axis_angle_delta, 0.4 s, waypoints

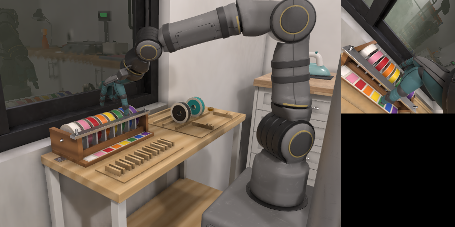R 482 152 103, 9 -2 -100, 100 -2 9, 60, tips 13 -10 103, 13 89 104, 5 36 65. Base. Camera -76 667 322, 55 -78 -30, -81 -58 2

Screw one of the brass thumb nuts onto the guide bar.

position: -0.2 -1.9 0.5; gripper: 3.8; thumb: 0.0 1.7 0.1; index: 0.0 -1.7 0.1; middle: 0.0 0.0 -0.3
base: 0.0 0.0 0.0
